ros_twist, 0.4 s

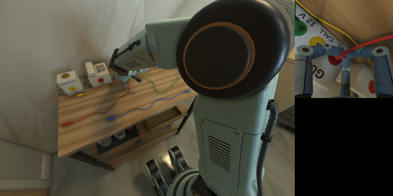R 607 75 30, 59 -13 -79, -11 96 -24, 7, tips 0 -15 132, 8 7 129, -5 8 130. Base. Camera 90 177 460, 56 -28 -78, -44 -90 0

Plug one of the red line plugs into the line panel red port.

twist: {linear: {x: 0.005, y: 0.002, z: 0.007}, angular: {x: 0.00, y: -0.14, z: 0.04}}
gripper: {position: 0.000}
thumb: {thumb_x: 0.000, thumb_y: 0.000, thumb_z: 0.000}
index: {index_x: 0.000, index_y: 0.000, index_z: 0.000}
middle: {middle_x: 0.000, middle_y: 0.000, middle_z: 0.000}
cmd_vel: {linear: {x: 0.000, y: 0.000}, angular: {z: 0.000}}
